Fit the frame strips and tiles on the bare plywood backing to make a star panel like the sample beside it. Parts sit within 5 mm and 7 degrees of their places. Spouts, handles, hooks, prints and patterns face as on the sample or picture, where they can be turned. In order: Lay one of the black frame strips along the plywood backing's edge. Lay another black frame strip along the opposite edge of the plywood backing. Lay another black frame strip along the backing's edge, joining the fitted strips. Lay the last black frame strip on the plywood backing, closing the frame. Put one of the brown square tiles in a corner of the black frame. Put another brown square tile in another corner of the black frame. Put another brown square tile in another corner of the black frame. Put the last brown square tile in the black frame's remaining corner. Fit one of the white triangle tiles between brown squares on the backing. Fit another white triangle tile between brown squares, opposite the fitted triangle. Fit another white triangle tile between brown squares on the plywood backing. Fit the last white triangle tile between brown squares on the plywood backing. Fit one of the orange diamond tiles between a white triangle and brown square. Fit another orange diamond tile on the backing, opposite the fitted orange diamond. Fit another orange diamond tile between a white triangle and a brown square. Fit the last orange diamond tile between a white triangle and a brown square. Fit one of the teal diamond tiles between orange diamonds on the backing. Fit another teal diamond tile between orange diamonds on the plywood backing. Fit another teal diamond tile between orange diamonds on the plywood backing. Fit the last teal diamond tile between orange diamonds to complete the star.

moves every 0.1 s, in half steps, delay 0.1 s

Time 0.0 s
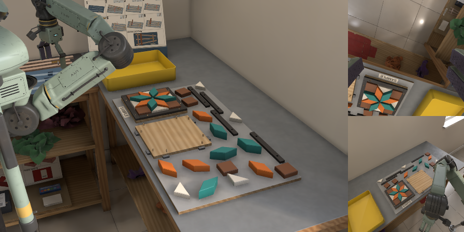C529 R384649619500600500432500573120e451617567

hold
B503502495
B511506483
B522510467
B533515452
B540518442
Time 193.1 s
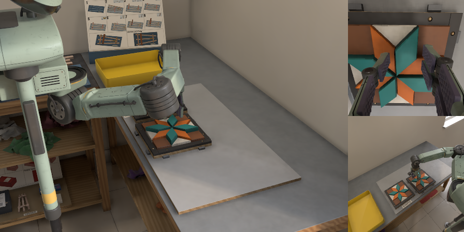C529 R494694606500600500593500538054e486633516

R511410452500500500540
R516418434499500501540
R521432422499500501540
R520452417499500501533
R520466415
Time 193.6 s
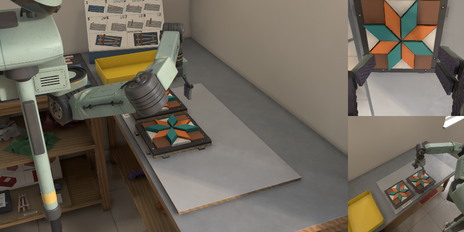C529 R497672593500600500593500538097e477627506

R520482417
R521494416
R522500418e453514451
R521502419e443492458
R518500427e448492463
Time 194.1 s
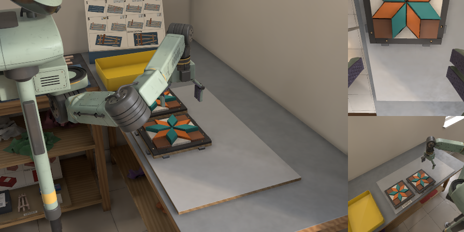C529 R503667568500600500593500538120e462630489

R516500437e462500473
R511500458e478508482
R507500475
R503500489
hold
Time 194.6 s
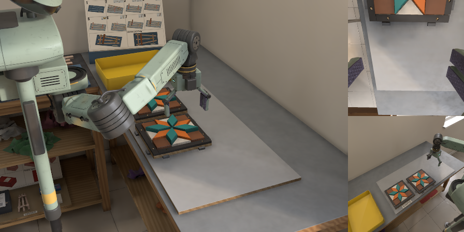C529 R506667556500600500593500538120e456631485

hold
R500500500
hold
hold
hold
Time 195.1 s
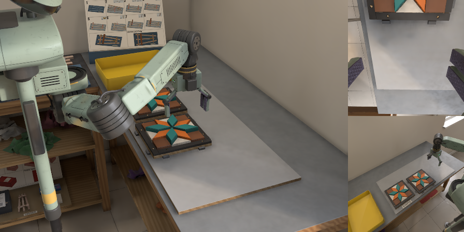C529 R506668555500600500593501538120e456631484

hold
hold
hold
hold
hold
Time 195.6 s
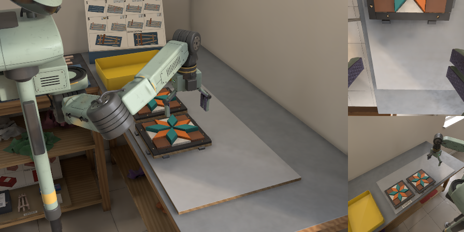C529 R506667555500600500593500538120e456631484

done
